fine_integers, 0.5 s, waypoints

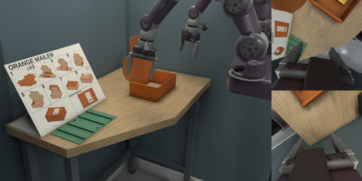R 439 -222 177, 13 -7 -99, 92 -36 15, 94. L 493 228 174, 14 9 -99, -93 -32 -16, 94. Base. Camera -65 1253 582, 45 -80 -39, -87 -50 1
43943,-22186,17740,24843,16956,1034,9400,49343,22806,17404,-24318,17310,-871,9373,0,0,0

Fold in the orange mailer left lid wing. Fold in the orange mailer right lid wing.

58444,-21746,17941,20512,19374,633,9400,59660,22410,17966,-20085,19516,-550,9373,3,3,1
